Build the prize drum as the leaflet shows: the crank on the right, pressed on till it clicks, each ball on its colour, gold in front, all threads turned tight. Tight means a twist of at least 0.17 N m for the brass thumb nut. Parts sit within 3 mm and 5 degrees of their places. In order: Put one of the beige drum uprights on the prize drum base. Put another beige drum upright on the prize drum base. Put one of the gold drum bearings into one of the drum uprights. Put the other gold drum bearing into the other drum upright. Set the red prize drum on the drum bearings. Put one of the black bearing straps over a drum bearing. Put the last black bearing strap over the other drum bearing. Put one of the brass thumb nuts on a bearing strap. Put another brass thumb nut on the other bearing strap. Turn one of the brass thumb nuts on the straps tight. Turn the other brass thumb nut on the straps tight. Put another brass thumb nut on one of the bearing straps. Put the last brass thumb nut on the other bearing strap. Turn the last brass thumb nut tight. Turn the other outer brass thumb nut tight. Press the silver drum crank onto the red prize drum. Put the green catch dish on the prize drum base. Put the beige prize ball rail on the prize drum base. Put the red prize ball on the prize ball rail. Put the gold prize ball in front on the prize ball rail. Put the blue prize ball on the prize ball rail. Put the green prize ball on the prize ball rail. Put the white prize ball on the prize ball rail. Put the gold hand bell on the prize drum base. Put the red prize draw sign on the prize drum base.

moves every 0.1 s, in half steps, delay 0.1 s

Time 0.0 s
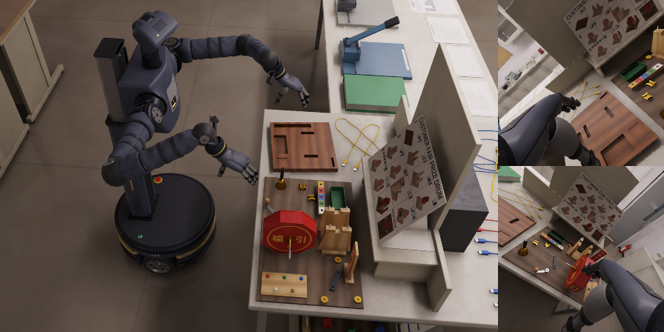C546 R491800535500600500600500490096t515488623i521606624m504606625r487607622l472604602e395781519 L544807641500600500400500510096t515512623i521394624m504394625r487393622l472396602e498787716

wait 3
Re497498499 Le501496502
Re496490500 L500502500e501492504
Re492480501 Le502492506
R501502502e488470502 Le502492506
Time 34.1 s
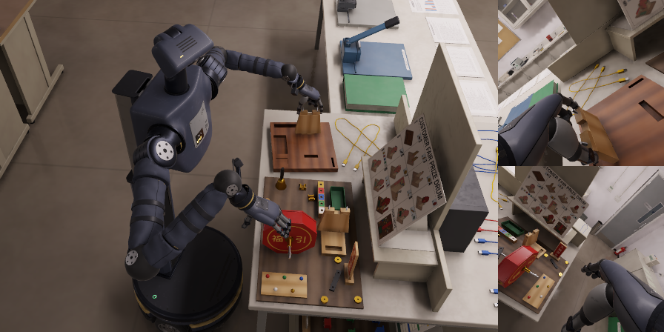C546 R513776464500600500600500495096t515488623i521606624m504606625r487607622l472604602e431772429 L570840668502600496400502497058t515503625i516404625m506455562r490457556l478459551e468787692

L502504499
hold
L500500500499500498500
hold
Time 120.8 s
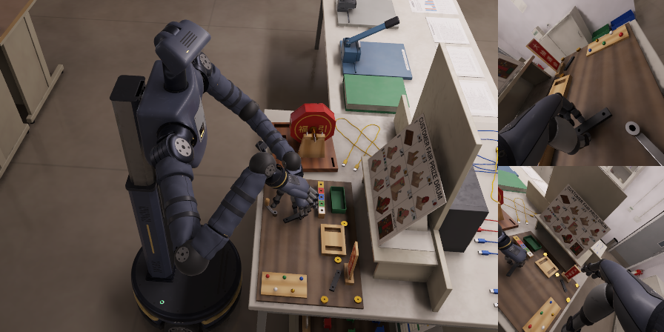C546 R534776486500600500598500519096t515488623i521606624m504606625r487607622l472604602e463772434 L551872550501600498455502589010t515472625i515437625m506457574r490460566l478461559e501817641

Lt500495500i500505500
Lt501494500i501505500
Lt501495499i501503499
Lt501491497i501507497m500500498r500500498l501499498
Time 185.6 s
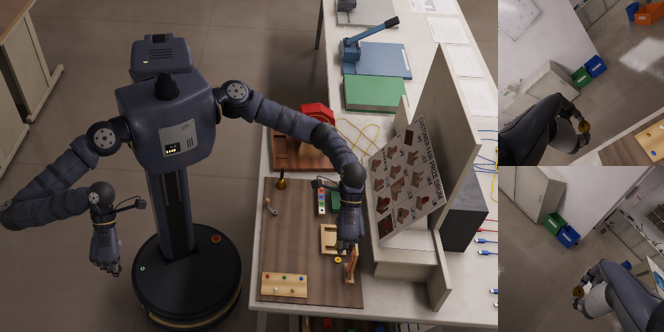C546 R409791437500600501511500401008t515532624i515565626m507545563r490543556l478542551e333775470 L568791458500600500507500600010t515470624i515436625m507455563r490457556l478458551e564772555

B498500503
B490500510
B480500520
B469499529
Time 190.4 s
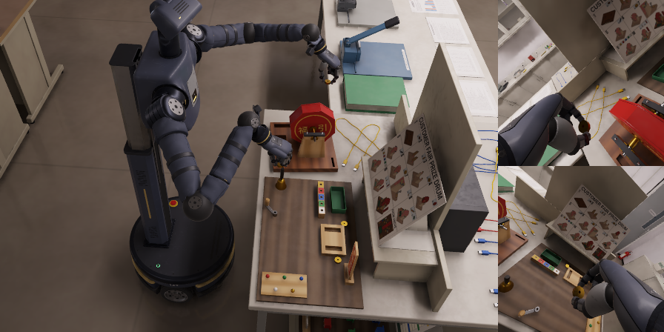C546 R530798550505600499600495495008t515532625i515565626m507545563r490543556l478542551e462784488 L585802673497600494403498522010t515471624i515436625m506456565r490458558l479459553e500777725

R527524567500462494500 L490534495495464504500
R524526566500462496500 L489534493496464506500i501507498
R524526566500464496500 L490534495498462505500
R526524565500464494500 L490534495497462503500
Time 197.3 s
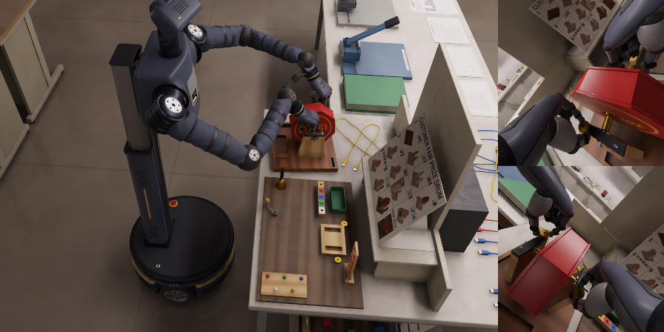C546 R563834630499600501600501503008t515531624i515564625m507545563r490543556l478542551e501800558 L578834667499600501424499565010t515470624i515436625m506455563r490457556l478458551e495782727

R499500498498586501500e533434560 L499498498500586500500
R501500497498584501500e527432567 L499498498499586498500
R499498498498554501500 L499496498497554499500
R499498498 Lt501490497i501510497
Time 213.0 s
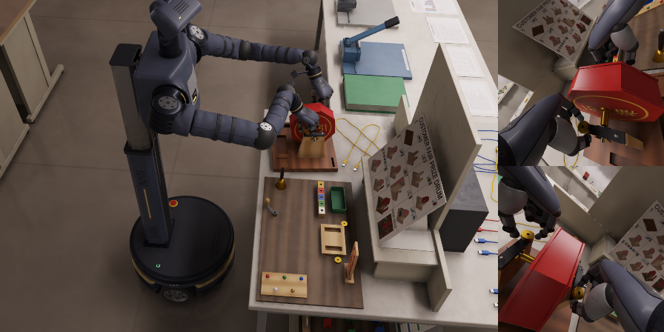C546 R563834630500600499600500498016t515525624i515567626m507545563r490542556l478542550e512774554 L578834667500600500429499571016t515475624i515432625m507455563r490457556l478458551e493798719

R500500500502400499500i500501500r500498506l501498505e495476440 L503500501502400499500m500502508r500500505l501503506
R500500500502414499500i500501500m500499505 L503500501502414499500m500500503r500500504l501501503
R503498501503428501500l500500503 L501500502502426499500m500500502r500500504l500500502
R500498500503432501500m500499503r500500503l500500503 L501502502503432501500m500500502r500500502l500500502
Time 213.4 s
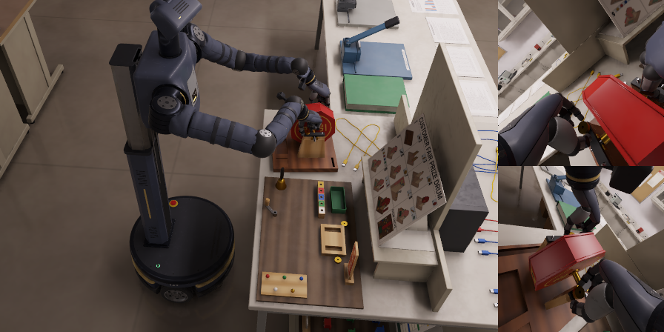C546 R563834630500600499576501565016t515525624i515569626m507543569r490540561l479539555e512770542 L579833667500600500400500505016t515475624i515431625m507457570r490458561l478461556e490806713

R500498500502434499500m499500502 L500502500503434501500r500500502
R500500500500434500500m499500502 L497502499501434502500m499500502
R500500500501434502500m500500502r500500502l501500502 L497502499501434502500m499499502l501500502
R499500503503444501500m500500502 L500502500503444501500r500501501
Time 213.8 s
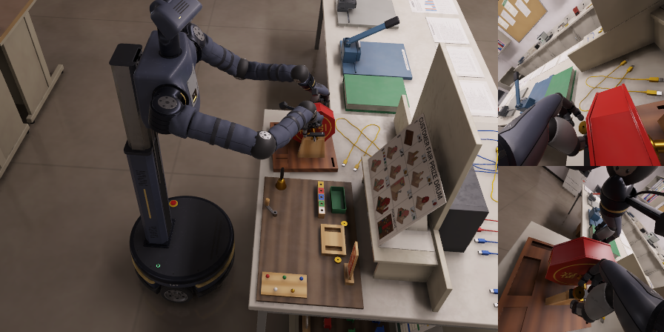C546 R563834630500600499535501594016t515525624i515569626m506543571r490540564l478539558e511772543 L579834668500600499410500456016t515475624i515431625m507458572r490458564l478461558e493810702

R499500503502468499500 L500502500503470501500
Rm500501502r500500501 Lr500501501
hold
L497500499501500502500
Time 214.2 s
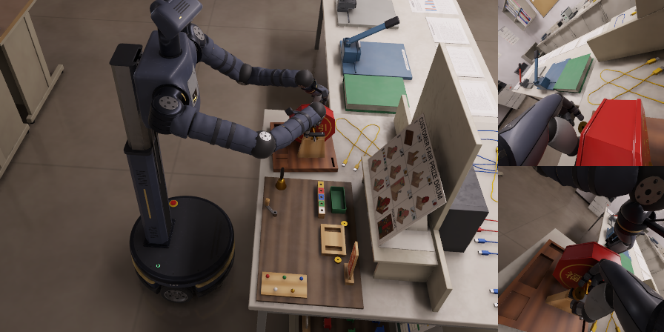C546 R563834630500600500510500600016t515525624i515569626m506543573r490540566l479539559e511775547 L579834668500600500425500434016t515475624i515431625m506457574r490459565l479461559e496811695

L499500498
hold
hold
Rt500502500i500497500 Lt500497500i500502500
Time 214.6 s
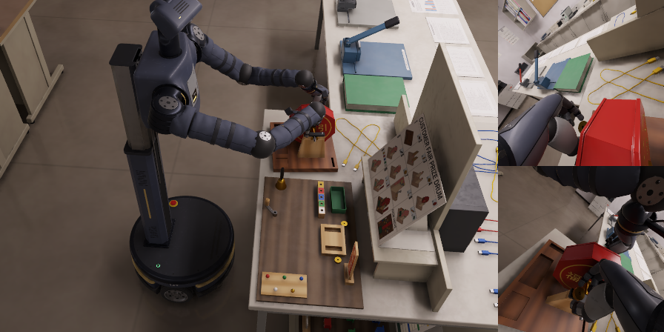C546 R563834630500600500510500600016t515525624i515569626m506543574r490540566l479539559e511775547 L579834668500600500425500434016t515475624i515431625m506457574r490460566l479461559e496811695

R502498499t500505500i500495500 L499500498t500495500i500505500
R502500499498502501500i500495500 L501500497t500495500
Rt500504500i500494500 L502500499500502500500t500495500i500505500
R500500500t499499500i500494500 Lt500501500i500505500
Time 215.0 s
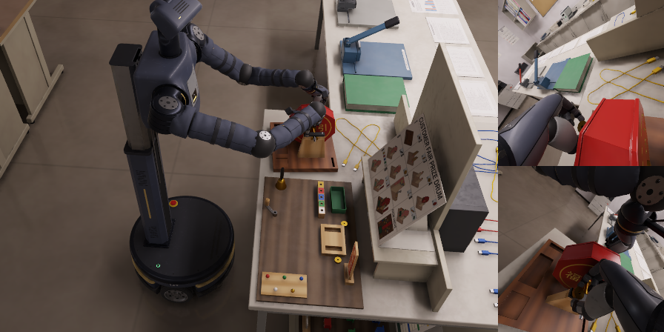C546 R563834630500600499511501599011t515528625i515565626m506543574r490540566l479539559e511775548 L579834667499600500425500434011t515471625i516435626m506457574r490460566l479461559e497811695

R500500500500506500500t500503499i500497499 L500500500500506500500t500499500i499501500
R502500499500530500500t500508498i501493497m500500498r500500498l500500499e501482478 L500500500500528500500t501493498i501505498
R501500497499554498500t501515496i501489496m500500497r500500497l500500497 L498500501500554500500t501487497i501509497m500500497r500500497l500500497
R499500498499566498500i502488496e500474470 L498498501499566498500t501485496i502512496
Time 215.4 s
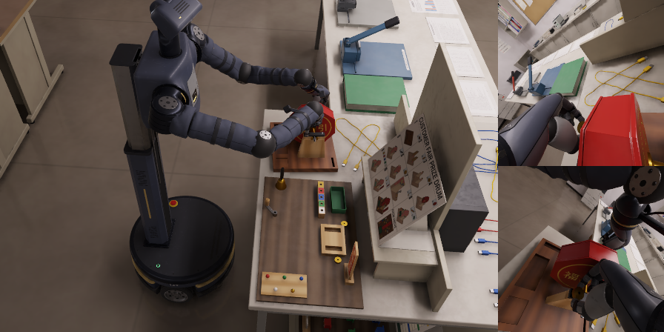C546 R563834630500600499526501597010t515528624i515563625m506544574r490540565l479539559e512773546 L579834667499600501415500447010t515471625i515436625m506456574r490460566l479461559e496811697

R498500501502568499500m500500497r500500497l501500497e497498482 L498498501497568499500r500500497l501500497
R500498500502570499500m500500497r500500497l501501498e497508491 L501498502498570501500i502513496m500500497r500500497l501499498
R500498500500574500500m500500497l501501498 L500498500500574500500t500487496m500500497l501499498
R500500500500580500500t503512497m500500497r500500497l500500498 L500498500499580498500m500500497r500500497l500500498
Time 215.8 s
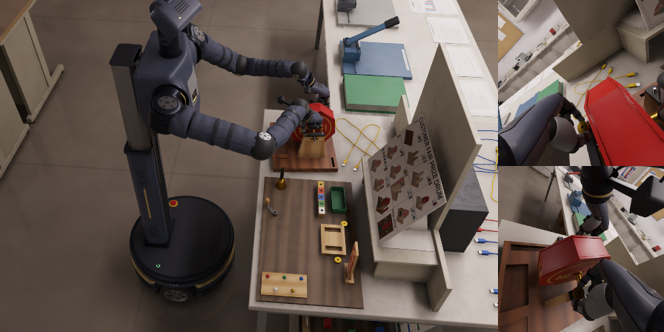C546 R563834630500600499571500571009t514529624i516563625m507544570r490540561l479540555e511771541 L578834667499600501400499497008t516470625i516437625m506456570r490460561l479460556e491808709

R500500500500586500500 L499498503497586499500m500500497r500500497l500500498
R500498500500592500500m500500497r500501497l500500498 L501498502498590501500
R500498500499594498500e504516569 L501498502498592501500m500500497r500499497l500499498
R500498500499594498500m500500497r500501498l500501498 L500498500498594501500
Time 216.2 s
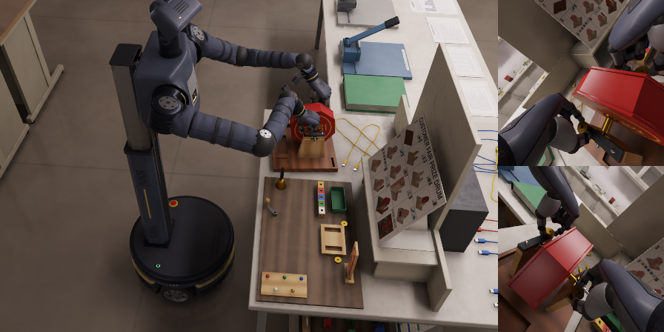C546 R563834630500600500599500512009t515529624i516563625m507544566r490540558l479540553e512775548 L578834667499600501419499559008t516470624i515437625m506456566r490460558l479460553e490802717

R500498500500596500500e499510590 L500498500498594501500m500500497l500499498
R500498500498596501500 L502496499497594499500m500499498r499499499
R497498499498576501500m500501498r500501499l500501499 L501496497497578499500
R497500499498540501500 L501496497498540501500
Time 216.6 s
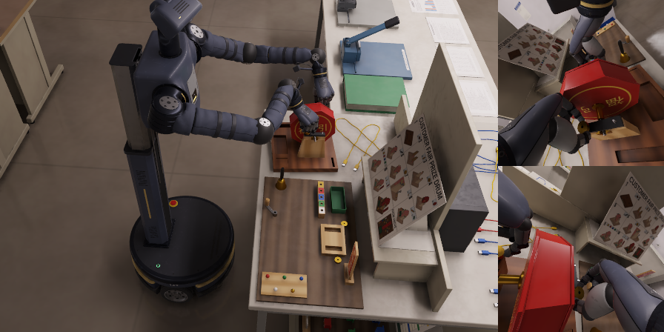C546 R563834630501600500581500441009t515529624i516563625m507544564r490541557l478541551e511778570 L578834668500600500481500598009t516470624i515437625m506455563r490458556l478459551e502794711

hold
R497498499r499502499
Lt499487496r500499499l500499500
hold
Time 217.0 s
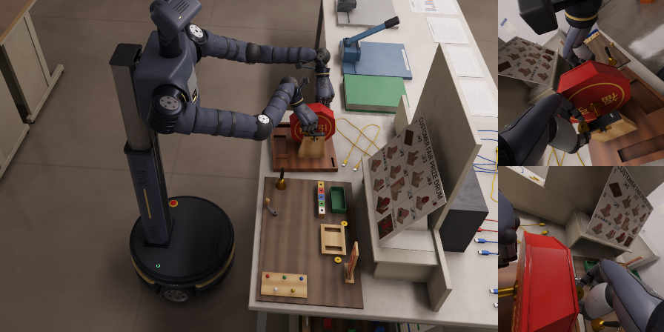C546 R563834630500600500578499437010t516529624i516563625m507545563r490543556l478542551e510778572 L578834667500600500485500599009t516470624i515437625m506455563r490458556l478459551e503793710

hold
R497496499
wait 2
Rt501510497i501490497 Lt498489497i501510497
R498496501500494500500t500504499i500496499 L498498501500494500500t499496499i500504499
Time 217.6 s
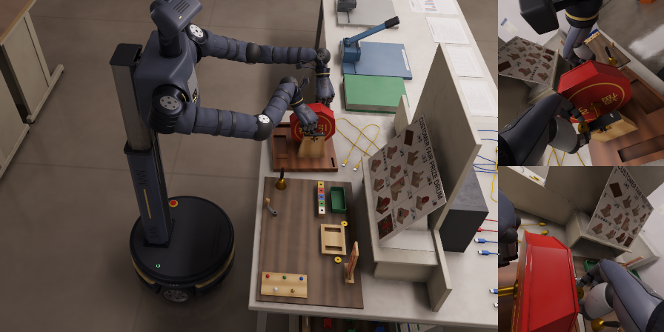C546 R563834630500600499578499437010t516529624i516563625m507545563r490543556l478542551e510778572 L578834667500600500485500599009t516470624i515437625m506455563r490457556l478458551e503793710

R500496500500456500500t500499500i500501500e509490454 L498498501502456499500t500501500i500499500
R500498500500414500500t500498500i500502500 L499498498502414499500t500502500i500498500e445542535
R497498499501396502500t500497500i500503500 L499500496500396500500t500503500i500497500e438566510
R497500497501392502500t500497500i500503500 L499500498500394500500t501503500i500497500e449564493
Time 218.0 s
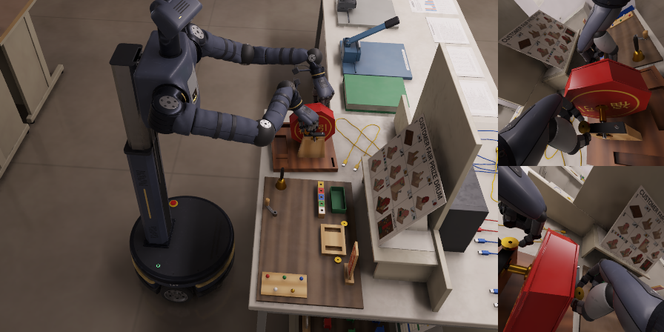C546 R563834630500600499597500476013t516527624i515565625m507545563r490543556l478542551e512777563 L578834667499600501445499584013t515473625i515435625m506455563r490457556l478458551e497798714

R499500498503390501500 L500502500500392500500
R500502500501392502500m500500501e496474431 L501502502502392499500m500501503r500501502l500501502
R500500500502404499500i500501500m500499505r500499502l500499501e500464455 L501500502502404499500t500501500i500499500m500501507r500501503
R500498500502422499500m500498507r500498506l501498505 L500500500502422499500m500502507r500502507l501502505
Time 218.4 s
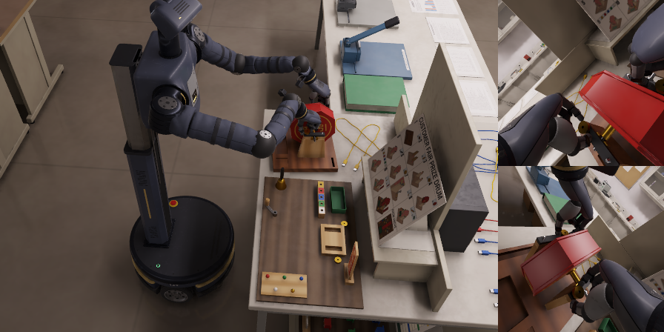C546 R563834630500600498585501553016t516525624i516567625m507545563r490543556l478542551e512772545 L579833667500600500402500519016t516475624i515432625m506456565r490458557l478458552e489809711

R500498500503432501500t499500500m500499507r500498504 L500502500502432499500m500500507r500500505l501501503
R501500502503434501500m500500506r501497504 L500502500503434501500t499500500r500501503l501502505
R500500500503434501500m500500502r501498504l501499503 L498502501501434502500m500500502r500500502
R500500500501434502500m499500502 L497504499501434502500m500500502r500500502
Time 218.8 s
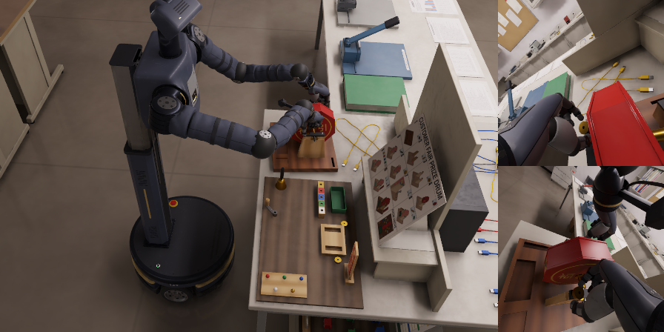C546 R563834630500600499546501589016t515525624i516568625m507543572r490540561l479539556e512770542 L579833668500600499406500466016t515475625i515431625m506457573r490459562l479461557e491813701

R500500500500436500500m499500502r500500502l500499502 L497502499503436501500r500500502l500500502
R498500501502458499500r499500502l500500502 L500500500503458501500r500500502
R498500501502484499500r499501501
Rr500501501 Lr500500501
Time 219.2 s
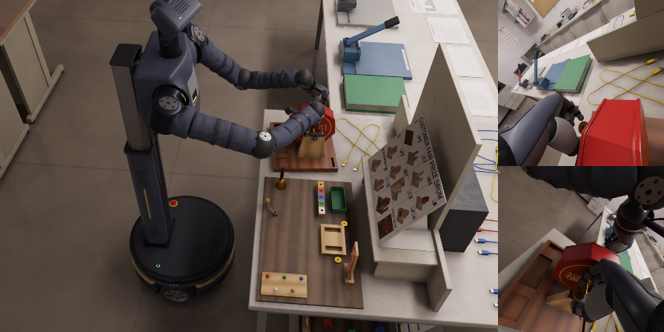C546 R563834630500600500511500599016t515525624i516569625m506543574r490539565l479538559e511775547 L579834668501600500425500434016t515475625i515431625m506457574r490459565l478461559e494814691

Rr500501501 L497500499
hold
hold
R502500499
R504502499
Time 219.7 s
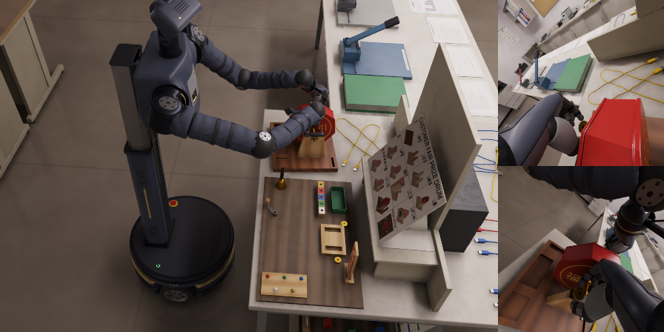C546 R563834630500600500510500599016t515525624i516569625m506543574r490540566l479539559e511775547 L578834668500600500425500434016t515475625i515431625m506457574r490459566l478461560e495814691

hold
hold
hold
Rt500505500i499495500 Lt500494500i500505500
hold
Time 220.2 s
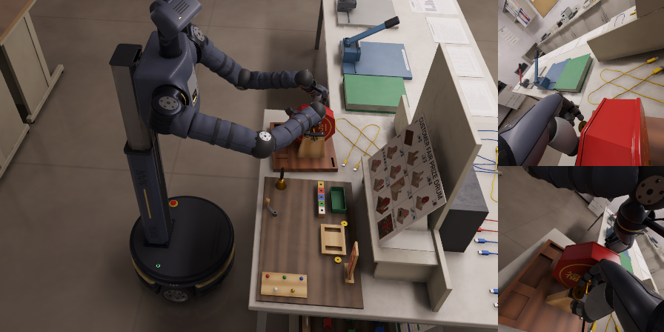C546 R563834630500600500510500599016t515525624i516568625m506543574r490540566l479539559e511775547 L578834668500600500425500434016t515475625i515431625m506457574r490459566l478461560e495814691

R500498500498502501500t500505500i500495500 L500500500i500505500
Rt500501500i500498500 Lt500500499
R501500502t500505499i501493498r500500499 L500500500500502500500t500495498i500505498
R500500500500506500500t501510497i502489496m500500497r500500497l500501498 L500500500500506500500t501489497i501510497m500500497r500500498l501500498
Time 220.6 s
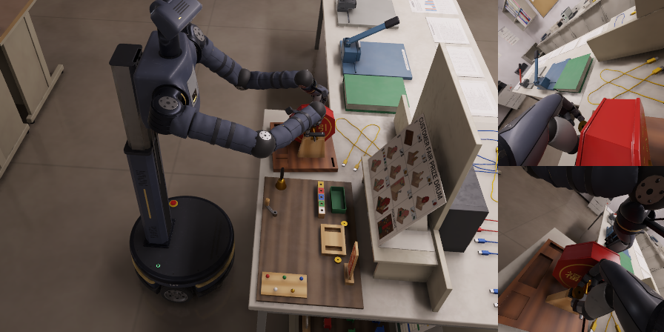C546 R563834630500600499511501599012t515528625i515566626m506543574r490540566l479539559e511775548 L578834668500600500424500434012t515473625i515435626m506457574r490459566l478461560e495814691

R500500500500530500500t501513496i502487496l501500497 L500500500500530500500t501485496i502513496r500500497
R499500498499554498500m500500497r500500497l501500497 L500498500500554500500i502512497m500500497l501499497
R497498499499564498500t501513497m500500497r500500497l501501497 L500498500500564500500m500500497r500500497
R498498501502566499500t502512497i501488497m500500497l501500498e494500479 L500500500500568500500m500500497r500500497l501500497
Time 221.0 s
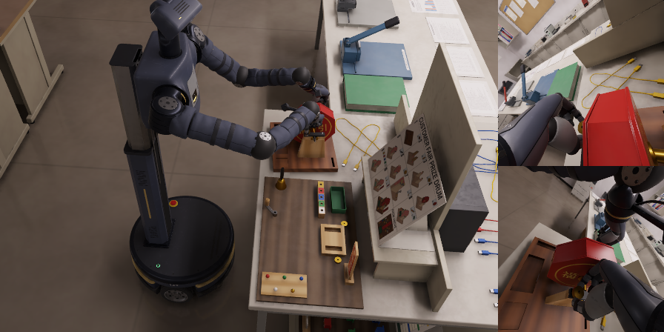C546 R563834630500600499538501592009t514530624i516564625m506543571r490540562l479539556e511773544 L579834667500600501409500458009t516471624i515437625m506457571r490459563l479460557e492814696

R498500501502570499500t503512497m500500497r500500497l500500498e488538492 L500500500498570501500m500500497l500500498
R500500500500578500500t504512497m500500497l500500498e486556507 L500500500498576501500m500500497r500500497l500500498
R500500500500586500500m500500497r500501497l500500498 L500500500498586501500m500500497l500500498
R500500500500592500500 L501498502498594501500
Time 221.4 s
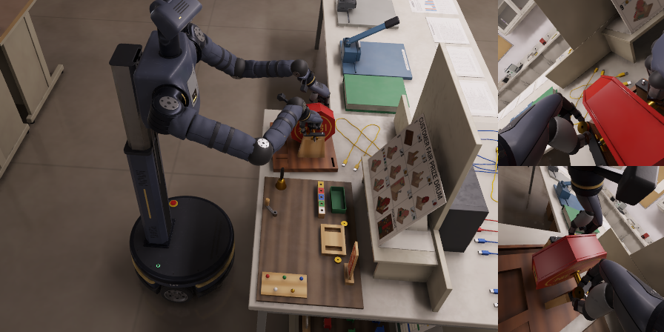C546 R563834630500600500581500558009t514530624i515563625m506543567r490540559l479540553e510778542 L578834667499600501401499513009t516471624i515437625m506457567r490460559l479460554e489811707

R500500500500596500500m500500497r500501498l500501498 L501498502497594499500m500500497r500499498l500499498
R500500500500596500500 L501498502497594499500
R499498498498594501500e507496583 L500498500498594501500
R499500498498594501500m500502499r499501499l500501499e507482589 L500500500498594501500t499487497m500499499r500499499l500499499
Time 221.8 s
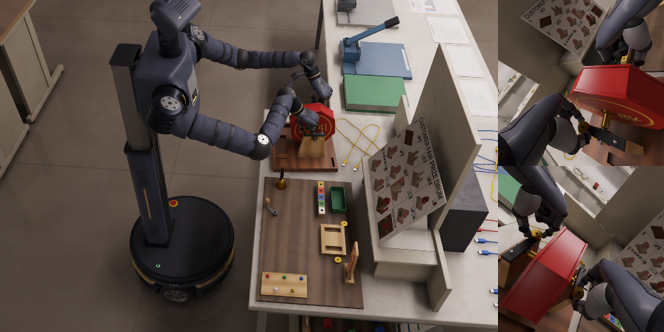C546 R563834630500600501600500491009t514530624i515563625m506543563r490541557l479540551e509784553 L578834667499600501433499574009t517470624i515437625m507457564r490459557l478459552e492804714

R499500498498596501500e503478595 L500498500497594499500
R497498499498570501500 L499498498497570499500
R499498498496532501500r500502499l500501500e499488537 L501498497498532501500t498488496m500499499r499499499
hold
